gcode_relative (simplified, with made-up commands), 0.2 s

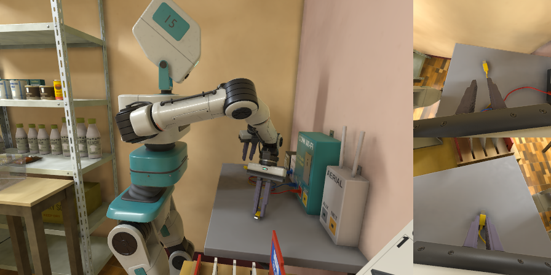R 438 -134 16, -16 -34 -93, -90 43 0, 15. L 423 281 86, -11 36 -93, 96 30 1, 28. Base. Camera 332 -804 416, -12 97 -20, 99 12 1

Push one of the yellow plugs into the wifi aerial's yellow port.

T1 G91 G1 X0.2 Y-0.6 Z11.0 A0.0 B0.0 C0.0 S0.0
